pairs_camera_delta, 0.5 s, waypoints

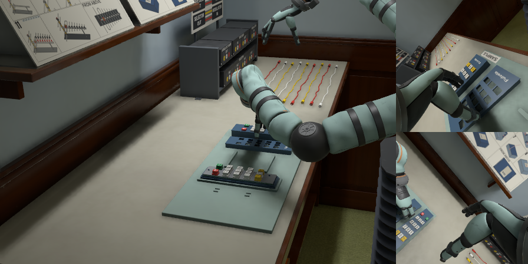R 251 -272 1587, 2 93 37, -95 -9 28, 81, tips 13 -10 103, 18 89 104, 3 90 105. L 182 -6 1539, 2 92 38, -34 37 -87, 65, tips 12 0 105, 18 -78 105, 3 -78 105. Base. Camera 1429, -2 -93 -37

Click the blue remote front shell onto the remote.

R: position x=+0 y=+0 z=+0 | L: position x=+0 y=+38 z=+15 rotation rx=+0.0 ry=+0.0 rz=-0.1 grip=-1 thumb thumb_x=+0 thumb_y=+1 thumb_z=+0 index index_x=+0 index_y=+1 index_z=+0 middle middle_x=+0 middle_y=+0 middle_z=+1 | base forward=+0 left=+0 turn_left=+0.0
